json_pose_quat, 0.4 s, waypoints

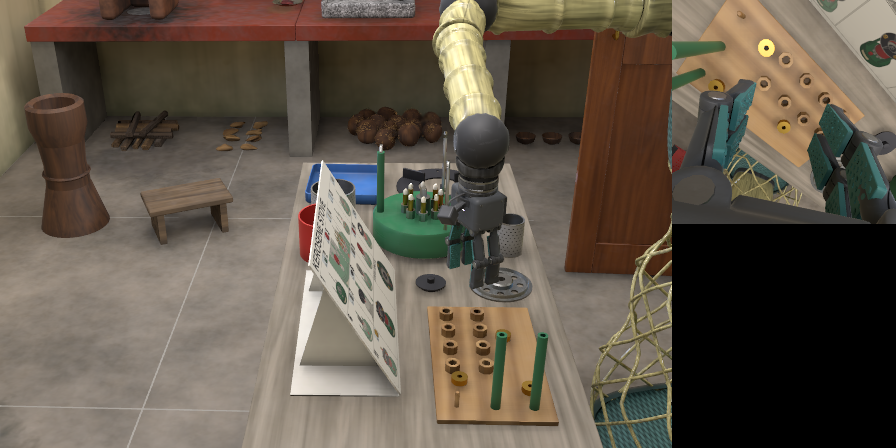R 717 255 214, 0 -1 -100, 24 -97 1, 60. Camera 1159 1412 943, -16 -87 -47, -98 19 -2
{"arm": {"position": [0.717, 0.255, 0.214], "rotation": [0.004, 0.993, 0.119, -0.002], "gripper": 0.060}}

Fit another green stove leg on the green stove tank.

{"arm": {"position": [0.708, 0.381, 0.193], "rotation": [0.002, 0.996, 0.084, 0.000]}}
